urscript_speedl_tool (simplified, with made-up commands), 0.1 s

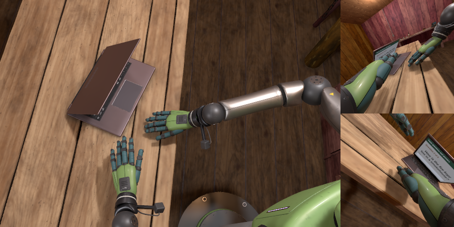R 65 1085 364, -11 99 1, -99 -11 6, 26, tips 56 104 74, 27 144 97, 5 146 109, -18 145 97, -40 123 85. L -60 1015 219, 16 84 51, 26 46 -85, 30, tips 56 -104 75, 27 -144 97, 5 -153 101, -18 -142 101, -40 -123 85. Camera 1917, 5 92 38, 100 -5 0

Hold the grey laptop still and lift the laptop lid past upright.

right: speedl(in_tool([0.003, 0.006, -0.035, 0.00, 0.00, 0.00]), a=5)
right: rq_move(180)
right: set_thumb([0.000, 0.000, 0.000])
right: set_index([0.000, 0.000, 0.000])
right: set_middle([0.000, 0.037, -0.037])
right: set_ring([0.000, 0.000, 0.000])
right: set_little([0.000, 0.000, 0.000])
left: speedl(in_tool([-0.185, -0.091, -0.059, -0.33, 0.37, -0.03]), a=5)
left: rq_move(175)
left: set_thumb([0.000, 0.000, 0.000])
left: set_index([0.000, 0.000, 0.000])
left: set_middle([0.000, 0.000, 0.000])
left: set_ring([0.000, 0.000, 0.000])
left: set_little([0.000, 0.000, 0.000])
